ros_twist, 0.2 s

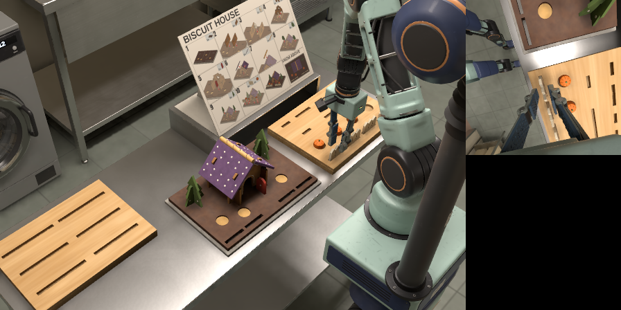R 347 -230 78, 0 0 -100, 100 0 0, 26. Base. Camera -288 825 1196, 50 -51 -70, -71 -71 0

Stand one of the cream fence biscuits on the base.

twist: {linear: {x: 0.005, y: 0.002, z: -0.041}, angular: {x: 0.00, y: 0.00, z: 0.00}}
gripper: {position: 0.026}
cmd_vel: {linear: {x: 0.000, y: 0.000}, angular: {z: 0.00}}
